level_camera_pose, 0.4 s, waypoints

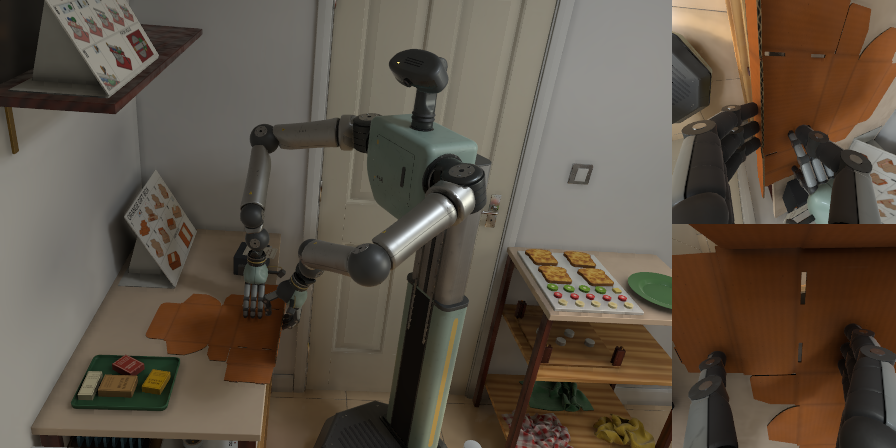R -181 1105 1628, -1 100 -1, 4 -1 -100, 126, tips 0 -79 144, 23 75 146, 0 74 147, -23 74 147. L -99 1044 1468, -43 89 16, -90 -44 1, 40, tips 0 22 141, 23 -37 146, 0 -36 146, -23 -35 146. Base. Camera 1972, 4 44 90, 100 -8 0
R455776657499600499504499400126t500500500i500500500m500500500r500500500 L475761617457589516410456501040t500500500i500500500m500500500r500500500 B500500500

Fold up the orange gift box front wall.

R456779658500600499505499400120t500504501i500498501m500498501r500499500 L462764617457589515410457501059t500517503m500498500r500498501
